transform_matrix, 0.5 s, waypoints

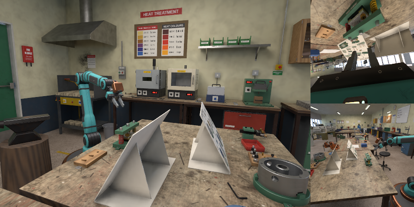R 481 345 230, 64 51 -57, -63 78 -1, 32. Base. Camera 1662 564 445, -99 2 -17, 1 100 2
matrix: -0.438 -0.630 0.641 0.481 -0.369 0.777 0.511 0.345 -0.820 -0.012 -0.573 0.230; gripper: 0.032
base: 0.000 0.000 0.000

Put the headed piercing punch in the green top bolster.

done
